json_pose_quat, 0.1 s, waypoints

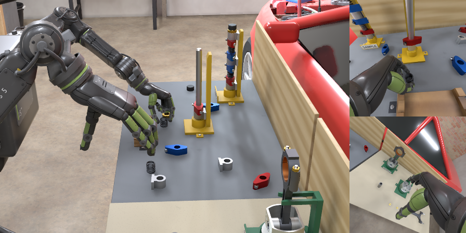R 398 -446 379, 0 0 -100, 100 0 0, 96, tips 15 -12 123, 21 106 124, 4 106 125, -13 107 122, -28 104 102. L 472 320 27, 13 -48 -87, -96 -26 0, 17, tips 15 -24 124, 15 -69 125, 6 -44 75, -10 -40 67, -21 -39 60. Base. Camera 491 -1196 816, 1 89 -46, 100 -2 -2
{"right": {"position": [0.398, -0.446, 0.379], "rotation": [0.001, -0.707, -0.707, 0.000], "gripper": 0.096, "thumb": [0.015, -0.012, 0.123], "index": [0.021, 0.106, 0.124], "middle": [0.004, 0.106, 0.125], "ring": [-0.013, 0.107, 0.122], "little": [-0.028, 0.104, 0.102]}, "left": {"position": [0.472, 0.320, 0.027], "rotation": [0.157, 0.769, -0.586, 0.202], "gripper": 0.017, "thumb": [0.015, -0.024, 0.124], "index": [0.015, -0.069, 0.125], "middle": [0.006, -0.044, 0.075], "ring": [-0.010, -0.040, 0.067], "little": [-0.021, -0.039, 0.060]}, "base": [0.000, 0.000, 0.000]}

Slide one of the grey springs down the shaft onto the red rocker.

{"right": {"position": [0.398, -0.447, 0.378]}, "left": {"position": [0.472, 0.320, 0.023], "rotation": [0.156, 0.772, -0.581, 0.203], "gripper": 0.012, "thumb": [0.015, -0.028, 0.124], "index": [0.015, -0.064, 0.125]}}
